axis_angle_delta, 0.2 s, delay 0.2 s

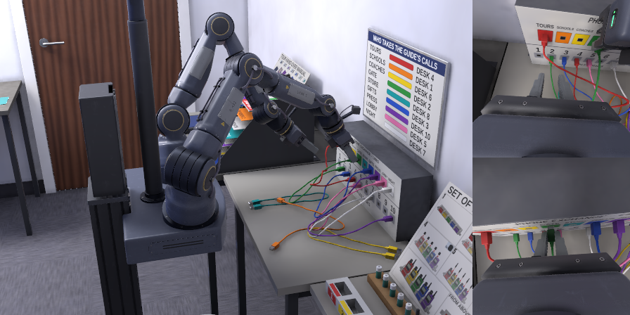R 633 53 161, 50 -1 -86, 0 -100 1, 14. L 534 168 160, 75 0 -66, 0 -100 1, 28. Base. Camera -91 -1559 938, 18 90 -40, 98 -21 -3

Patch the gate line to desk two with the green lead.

right position: 1.4 0.0 0.0; rotation: -0.09 -0.99 -0.05 0.9; gripper: 0.0
left position: 0.0 0.0 0.0; rotation: -0.09 0.99 0.08 0.1
base: 0.0 0.0 0.0
